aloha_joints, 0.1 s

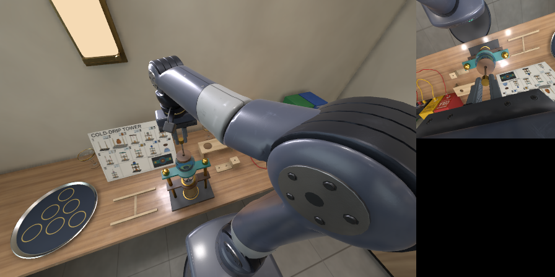R joints -20 3 88 -1 88 20, 373 109 441, 4 0 -100, 0 100 0, 17. Torso joints 536. Base. Camera 17 129 803, 66 -22 -72, -31 -95 0
[-0.344, 0.048, 1.528, -0.015, 1.532, 0.346, 0.16, 0.536, 0.000, 0.000, 0.000]

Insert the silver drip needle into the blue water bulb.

[-0.343, 0.058, 1.605, -0.015, 1.446, 0.347, 0.14, 0.536, 0.000, 0.000, 0.000]
